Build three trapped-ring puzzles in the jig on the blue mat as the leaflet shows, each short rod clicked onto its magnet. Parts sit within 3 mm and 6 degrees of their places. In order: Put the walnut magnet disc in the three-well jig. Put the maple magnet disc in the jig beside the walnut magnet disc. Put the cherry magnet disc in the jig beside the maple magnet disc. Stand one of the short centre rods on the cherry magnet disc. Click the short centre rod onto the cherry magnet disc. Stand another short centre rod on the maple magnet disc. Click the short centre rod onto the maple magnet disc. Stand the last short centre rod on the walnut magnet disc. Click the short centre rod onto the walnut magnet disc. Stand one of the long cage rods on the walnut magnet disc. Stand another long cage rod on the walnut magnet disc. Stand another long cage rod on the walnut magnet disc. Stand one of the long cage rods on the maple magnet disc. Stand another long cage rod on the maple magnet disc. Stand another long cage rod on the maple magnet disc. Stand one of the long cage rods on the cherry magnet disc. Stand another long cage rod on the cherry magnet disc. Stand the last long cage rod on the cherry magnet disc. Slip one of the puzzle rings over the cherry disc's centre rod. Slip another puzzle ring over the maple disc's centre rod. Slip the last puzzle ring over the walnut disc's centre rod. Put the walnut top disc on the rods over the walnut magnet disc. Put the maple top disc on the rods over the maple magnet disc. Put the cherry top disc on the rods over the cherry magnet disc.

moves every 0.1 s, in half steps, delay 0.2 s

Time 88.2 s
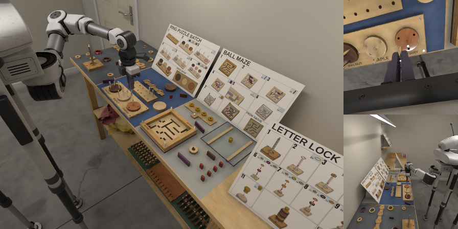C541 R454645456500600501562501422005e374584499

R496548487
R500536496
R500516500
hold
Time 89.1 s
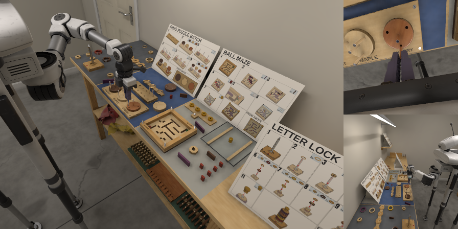C541 R452654451500600500562500422005e376587500

R501512502
R501512502
R500512500
R500512500
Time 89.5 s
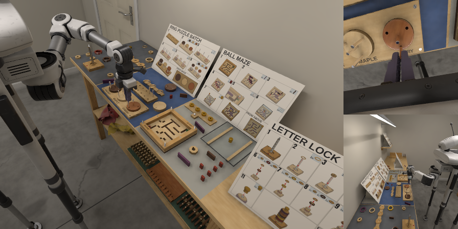C541 R452656451500600500562500422005e376588501

R500514500
R500508500
hold
hold
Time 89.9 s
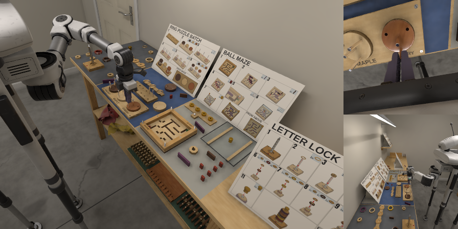C541 R452659451500600500562500422005e376589501

R500502500500500500510
R500502500500500500509
hold
hold
hold
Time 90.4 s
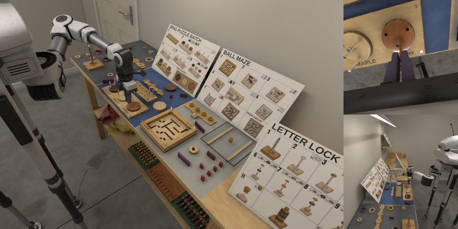C541 R452659451500600500562500422013e376589501

hold
R500492500
R500476500
R507464510
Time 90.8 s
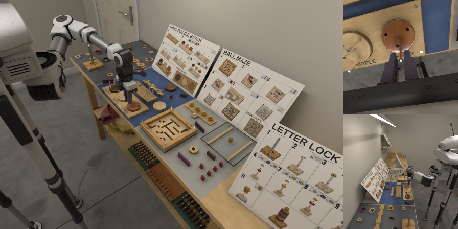C541 R452659451500600500562500422014e376589501

R517460525500498500503
R529468546
R543486568500500500500
R555498582
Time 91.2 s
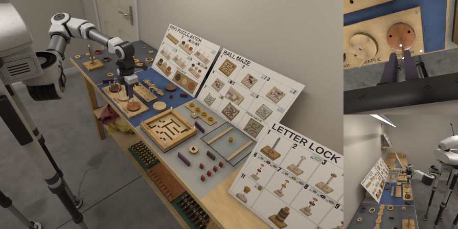C541 R454652455500600500563500422014e376587500

R559500587
R557502588
R557506586
R547518571
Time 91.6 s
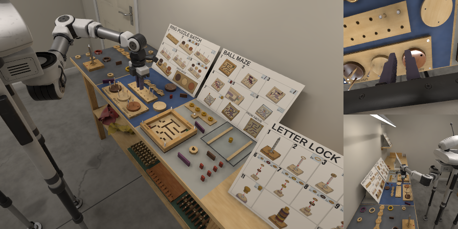C541 R466651472500600500562500422017e379589501

R531538547
R517550525
R506548508
R502534499
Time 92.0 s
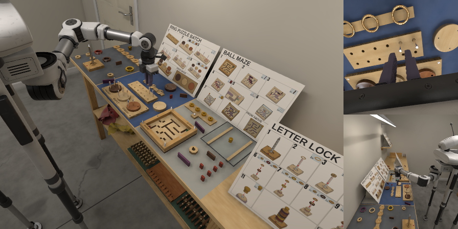C541 R475656485500600500562500422017e385593502

hold
R500504500
hold
hold
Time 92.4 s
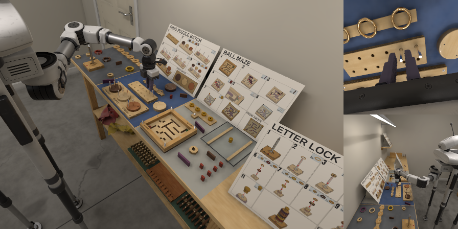C541 R475662486500600501562500422017e386597503

R500500500500500500483
hold
hold
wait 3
R500492500
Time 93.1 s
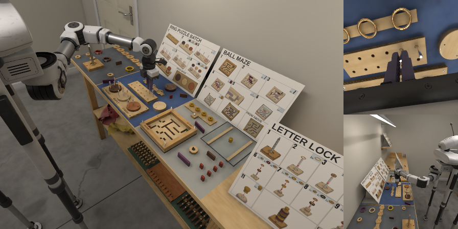C541 R475662486500600501562500422005e386597503

R500476500
R497464493
R492460479
R485466459
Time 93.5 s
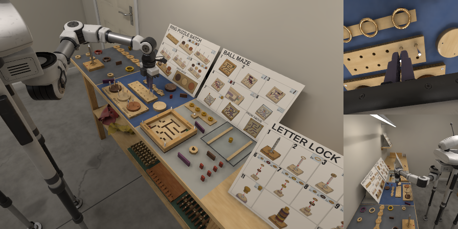C541 R475659486500600501562500422005e386596503

R475484434e493478494
R470496419e493478494
R470500414e498484496
R471500416
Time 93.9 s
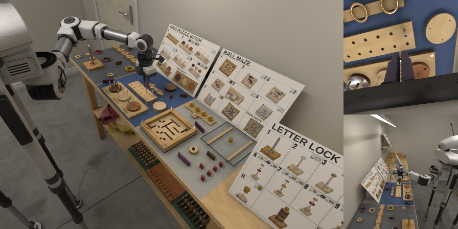C541 R471654475500600501562501422005e384591502

R473500424
R477502438
R484502457
R492502475
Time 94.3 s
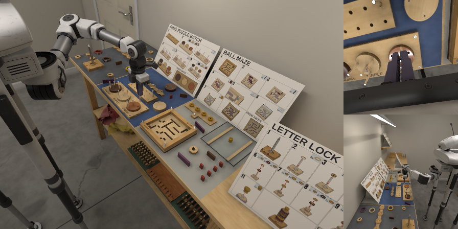C541 R465654458501600501562500422005e385588501

R498500490
hold
R500500500
hold
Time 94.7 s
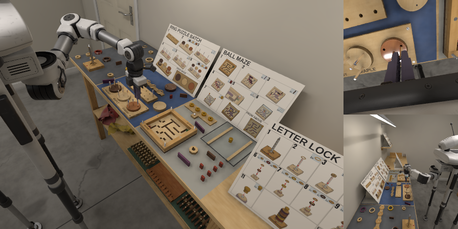C541 R463654453500600500562500422005e386587501

R500504500
R500508500
R500510500
R500510500
R500512500
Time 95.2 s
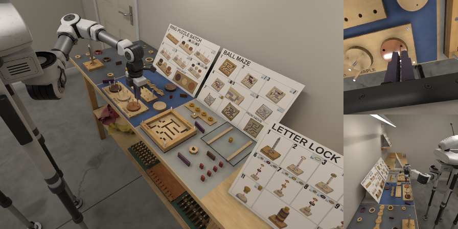C541 R463655453500600500562500422005e386588501

R500512500
R500512500
R500512500
R500510500
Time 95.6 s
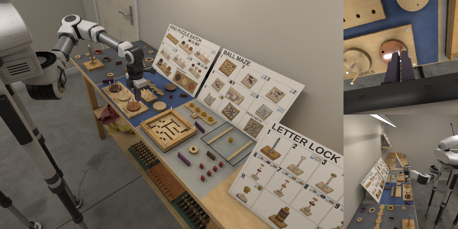C541 R463657453500600500562500422005e386589501

hold
hold
R500500500500500500510
R500500500500500500509
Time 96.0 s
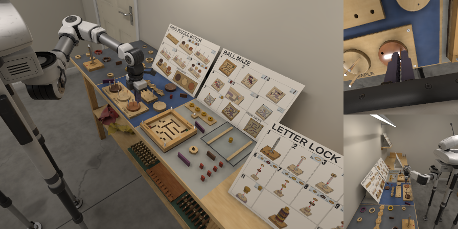C541 R463659453500600500562500422005e387590502

hold
hold
hold
R500490500
R501474502
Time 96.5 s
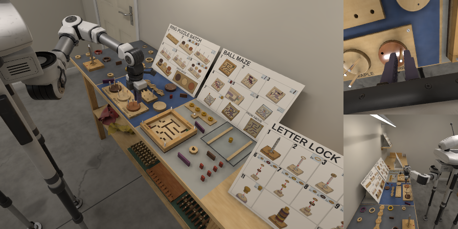C541 R463659453500600500562500422014e387590502

R509462514
R518460529
R534472553500500500503
R549488574
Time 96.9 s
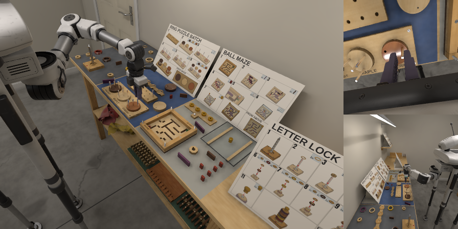C541 R464653455500600501562500422014e386588501

R557502586
R557508588500500500500
R546524569
R529544542
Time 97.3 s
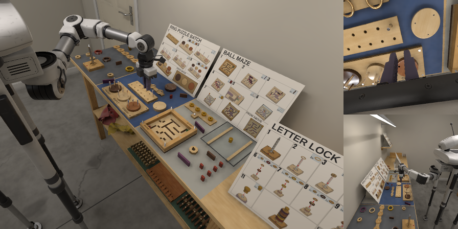C541 R475651471500600500562500422017e388589501

R514552520
R505546506
R500530500
hold
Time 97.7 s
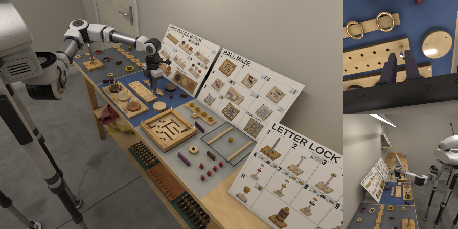C541 R481660479500600500562500422017e393594502

hold
R500500500500500500483
hold
hold
hold
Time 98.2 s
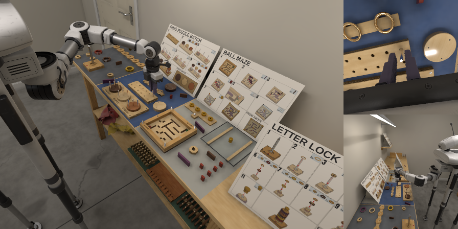C541 R480662479500600501562500422017e393596503

hold
R500488500
R500472500
R489462492
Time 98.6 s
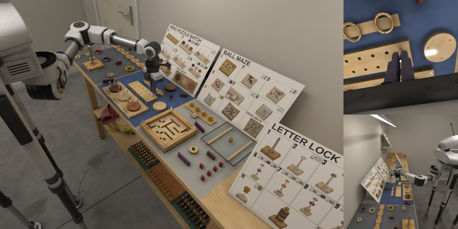C541 R481662479500600500562500422005e393596503

R474460482
R450472464
R429488449
R422498444
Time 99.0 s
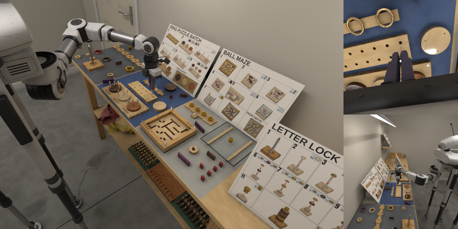C541 R478655477501600501562500422005e390592502

R425500445
R439502456
R457502470
R476502483
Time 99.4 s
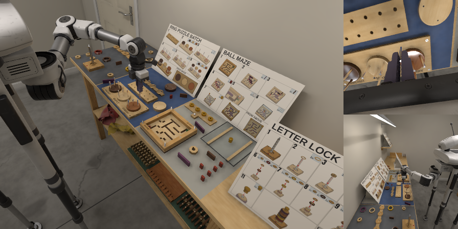C541 R462654466501600501562500422005e378590501

hold
R499500498
hold
hold
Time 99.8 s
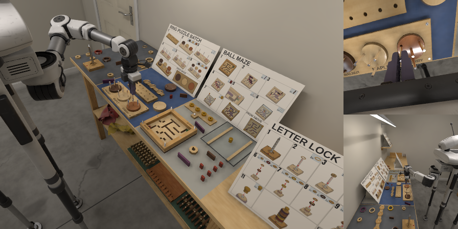C541 R456654462500600500562500422005e374590501

R500504500
R500508500
R501512497
R501512497
R500512500
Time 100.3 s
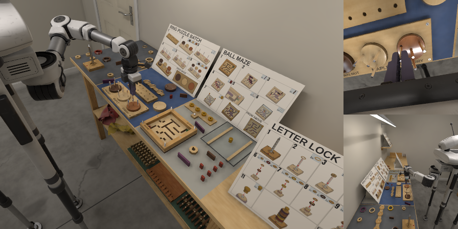C541 R456655462500600500562500422005e374590501

R498512501
R500512500
R500514500
hold
